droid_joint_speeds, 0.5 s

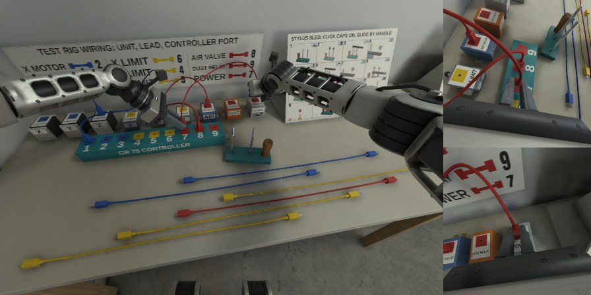R joints 77 18 -86 50 56 -40 35, 731 -135 83, 71 13 -69, 18 -98 0, 13. L joints 83 39 -99 71 126 -53 -65, 562 131 80, 11 -64 -76, -99 -17 -1, 13. Torso joints 365. Base. Head 0 48. Camera 119 0 457, 67 0 -74, 0 -100 0

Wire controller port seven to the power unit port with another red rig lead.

[-0.03, -0.03, -0.06, -0.07, 0.02, 0.08, 0.00, 1.00, -0.07, -0.03, 0.01, -0.06, 0.00, 0.03, -0.06, 1.00, 0.006, 0.000, 0.000, 0.000, 0.00, 0.00]
